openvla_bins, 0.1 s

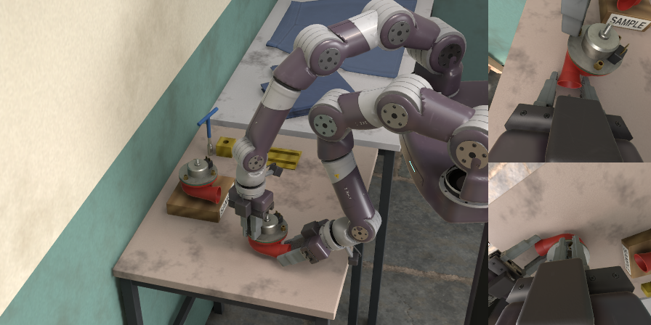R 18 163 1797, 2 81 58, -85 -29 44, 13. L 104 215 1810, -73 35 59, 35 -56 75, 46. Base. Camera 1269, -3 -81 -59

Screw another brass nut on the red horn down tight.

127 127 129 129 165 155 1 128 128 128 128 128 128 103 128 128 128
